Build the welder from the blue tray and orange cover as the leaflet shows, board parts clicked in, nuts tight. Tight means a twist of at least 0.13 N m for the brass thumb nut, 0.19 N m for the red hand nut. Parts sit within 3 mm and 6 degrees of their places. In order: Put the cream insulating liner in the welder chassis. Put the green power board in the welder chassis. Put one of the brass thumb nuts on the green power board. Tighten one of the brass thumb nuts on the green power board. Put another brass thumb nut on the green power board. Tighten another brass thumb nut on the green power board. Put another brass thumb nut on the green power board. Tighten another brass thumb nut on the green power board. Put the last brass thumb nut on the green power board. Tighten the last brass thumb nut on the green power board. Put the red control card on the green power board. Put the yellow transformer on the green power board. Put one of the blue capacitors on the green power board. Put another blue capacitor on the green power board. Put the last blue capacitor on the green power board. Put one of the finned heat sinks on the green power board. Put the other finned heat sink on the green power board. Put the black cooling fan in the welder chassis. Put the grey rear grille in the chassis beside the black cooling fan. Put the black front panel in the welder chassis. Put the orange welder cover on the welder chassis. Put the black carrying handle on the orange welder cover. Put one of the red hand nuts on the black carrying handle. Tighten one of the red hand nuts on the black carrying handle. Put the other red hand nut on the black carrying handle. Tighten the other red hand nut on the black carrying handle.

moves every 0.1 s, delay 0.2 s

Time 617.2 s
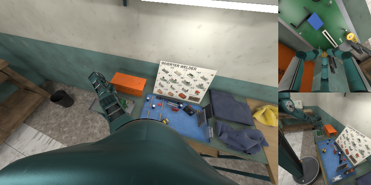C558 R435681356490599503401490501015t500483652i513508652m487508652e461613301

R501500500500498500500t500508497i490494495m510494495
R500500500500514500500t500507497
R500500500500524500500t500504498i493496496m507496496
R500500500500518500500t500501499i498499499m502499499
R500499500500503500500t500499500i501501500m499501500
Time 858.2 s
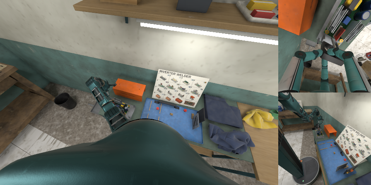C558 R425677357490599499464495407016t500485649i515509651m485509650e465626290

Ri461481465m538483468
Ri461481465m538483468
Ri461482465m538483468
Rt500522486i461482465m538483468
Ri461482465m538483468
Ri461482465m538483468
R501501500499501499500t500522487i461482465m539483468
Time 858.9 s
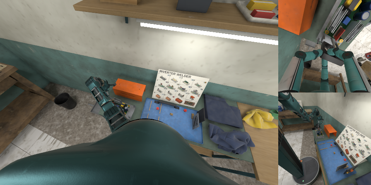C558 R425677357491600498464495407016t500485650i515509651m485509650e465626290

R501502500499501498500i461482465m539483468
R500503500500501499500i461482465m539483468
R499505500i460482465m539483468
R500505500i460482464m539483467
R500504500i460482464m539483467
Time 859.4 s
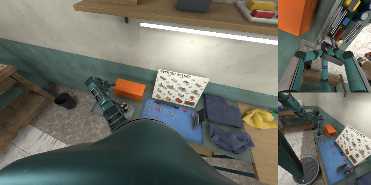C558 R425678357493600498463495407016t500485650i515509651m485509651e465625291

R500505500i460482464m539483467
R500505500i460482464m539483467
R500505500i460482464m539483467
R500505500i460482464m539483467
R501505499i460482464m539483467
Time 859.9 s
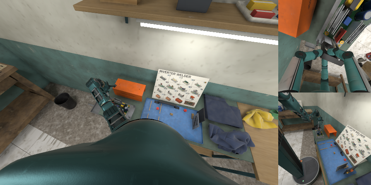C558 R425681357493600498463495407016t500485650i515509651m485509650e464625291

R501505500i460482464m539483467
R500505500i460482464m539483467
R500504500i460482464m539483467
R500505500i460482464m539483467
R500505500i460482464m539483467
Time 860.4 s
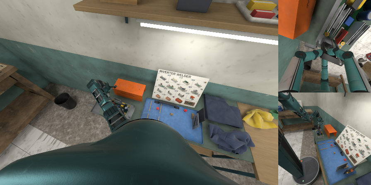C558 R425684357493600498463495407016t500485650i515509651m485509650e465625290

R500504500t500521488i460482464m539483467
R500505500i460482464m539483467
R500505500i460482464m539483467
R500505500i460482464m539483467
R500505500i460482464m539483467
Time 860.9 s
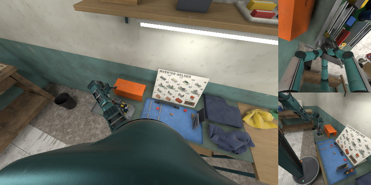C558 R425687357493600498463495407016t500485650i515509651m485509650e464625291

R501505499i460482464m539483467
R500504500i460482463m539483467
R500505500i460482463m539483467
R500505500i460482463m539483467
R500504500i460482463m539483467
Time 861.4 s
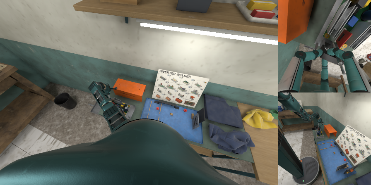C558 R425690357493600498463495407016t500485650i515509651m485509650e464625291

R500502500i460482463m540483467
Ri460482463m540483467
Ri460482463m540483466
Ri459482463m540483466
Ri459482463m540483466
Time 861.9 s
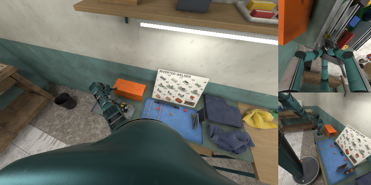C558 R425692357493600498463495407016t500485650i515509651m485509650e464625291

Ri459482463m540483466
Ri459482463m540483466
Ri459482463m540483466
Ri459482462m540483466
Ri459482462m540483466
Rt500520488i459482462m540483466
Ri459482462m540483466
Ri459482462m540483466
Rt500516492i467484474m533486476
Rt500505497i487495493m513495494
Rt500499500i501500500m500500501
Rt500499500m499500500
Rt500498500i501500500m499501500
R501502499t500498500i501501500m499501499
Rt500494501i505503500m495503500
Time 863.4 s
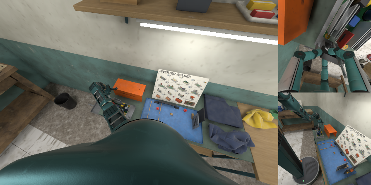C558 R425692357493600498463495407021t500483650i517510652m483510652e464625291

Rt500491501i508505500m493504500
R500500500t500492502i506504501m492505501
Rt500494501m496502501
Rt500497501
hold
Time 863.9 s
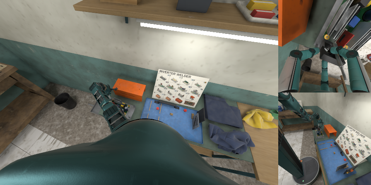C558 R425692356493600498463495407037t500474651i523514652m477514651e464625291

hold
R500484500
R501467500t500502500i498499500m502499500
R507460497500502499500t500505500i496497500m504498500
R516461495499504499500
R528474491499510499500t500505500i496497500m504498500
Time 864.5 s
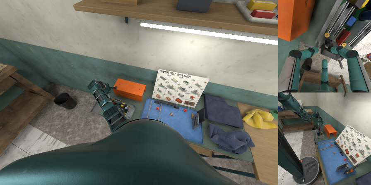C558 R425687357492600498463495407040t500472652i525514652m475514652e465626290

R539488488498516499500i497498500m504498500
R546497486498518498500t500507497i490494495m510494496
R548500486498518498500t500501500i499499500m501499500
R549501485498518498500t500506498i492495497m507496497
R549501485499519498500t500513495i485491492m515491492
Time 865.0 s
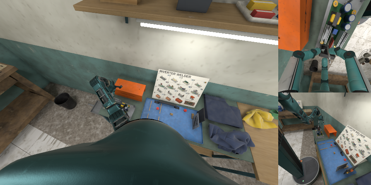C558 R439673352493600498447495416027t500478652i519511652m481511652e472632286

R549501485499519498500t500498501i503502501m498501501
R549501485498518498500i508505504m493504504
R549501485498518498500
R549501485500518498500
R547501485503518499500
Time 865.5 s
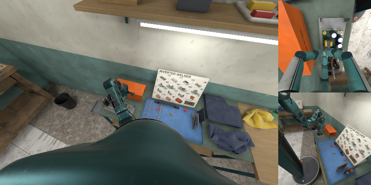C558 R466673345495600499421495439009t500485650i510506649m490506649e484640280

R544501485505517500500
R544501486506517499500
R544500486507517499500
R545500485506517499500
R545501485504517498500
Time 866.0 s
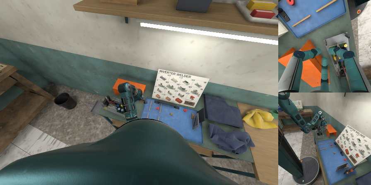C558 R494673336496600506404498472025t500479652i518510653m482510653e495645271

R545501486503517498500
R546500486502518498500
R547500486501518498500
R547500486500518498500
R547500485500518498500
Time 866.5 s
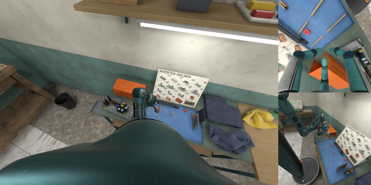C558 R520674328502599515400501505025t500479652i518510653m482510653e502648262

R547500485500518498500
R547500486500518498500
R547500486500518499500
R547500486499518499500
R547500486499518500500
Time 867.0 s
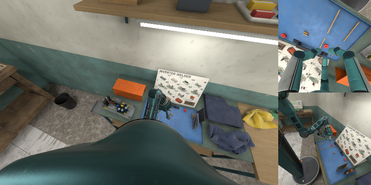C558 R546674321509599514408503539025t500479652i518510653m482510653e508647263

R547500486499518500500
R547500486499518500500
R547500486499518500500
R547500485499518501500
R547500485499518501500
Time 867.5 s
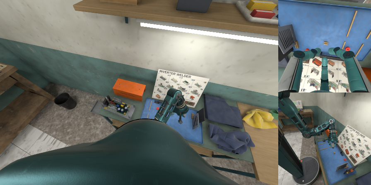C558 R573674313512599509426503568025t500479652i518510653m482510653e519644269

R546500486499518502500
R546500487498517503500
R545500487497516504500
R541500488498515504500
R535500489499514503500
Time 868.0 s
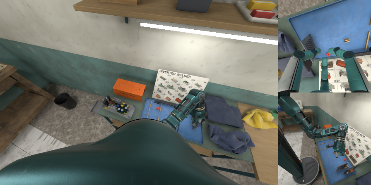C558 R599674305509600503453502588025t500479652i518510653m482510653e538635276

R524504492499510501500
R513508496500505500500
R505506498500502499500
hold
hold
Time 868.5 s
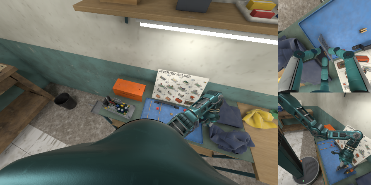C558 R615676300504600499473502596025t500479652i518510653m482510653e553622280

hold
hold
R500510500
R500520500
R500521499
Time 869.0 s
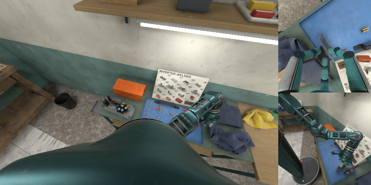C558 R615676300505600499474503596025t500479652i518510653m482510653e554622280

R500516500
R500509500
hold
hold
Rt500502500i497498500m503498500
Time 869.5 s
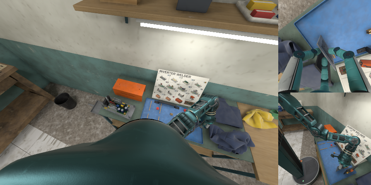C558 R615685300505600499474503596025t500479652i518510653m482510653e554622280

Rt500504500i495497500m505497500
Rt500504500
Rt500504501i495497500m505497500
Rt500504501i495497500m505497500
Rt500505500i495497500m505497500
Rt500506499i495497499m505497499
